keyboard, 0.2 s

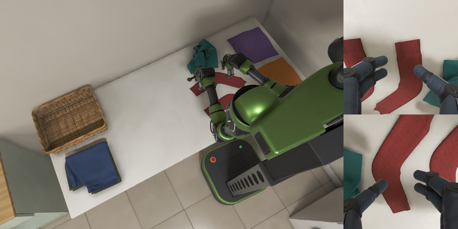R 308 1411 842, 0 100 0, 41 0 -91, 42, tips 0 -30 146, 12 29 147, -12 29 146. L 126 1410 759, 1 100 -1, -41 1 91, 42, tips 0 30 146, 12 -29 146, -12 -29 147. Base. Camera 1560, -3 93 36, 100 3 0

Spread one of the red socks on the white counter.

B 3 -23 0.0
